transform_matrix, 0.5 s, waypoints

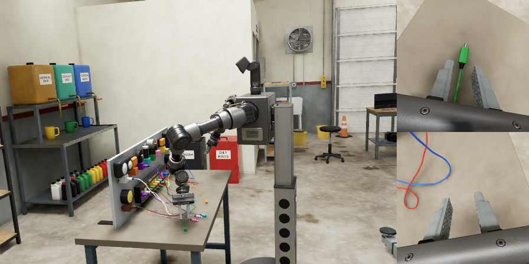R 479 -320 985, 50 0 -87, 0 -100 0, 33. L 335 526 855, -24 55 -80, 92 40 0, 27. Base. Camera -304 2064 1584, 33 -93 -17, -95 -32 -5
right matrix: 0.867 0.000 0.498 0.479 0.000 -1.000 0.001 -0.320 0.498 -0.001 -0.867 0.985; gripper: 0.033
left matrix: -0.321 0.915 -0.243 0.335 0.730 0.403 0.552 0.526 0.603 -0.001 -0.798 0.855; gripper: 0.027
base: 0.000 0.000 0.000

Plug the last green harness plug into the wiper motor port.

right matrix: 0.868 -0.002 0.497 0.479 -0.001 -1.000 -0.002 -0.320 0.497 0.001 -0.868 0.985
left matrix: -0.319 0.917 -0.240 0.325 0.732 0.400 0.552 0.553 0.602 0.000 -0.799 0.817
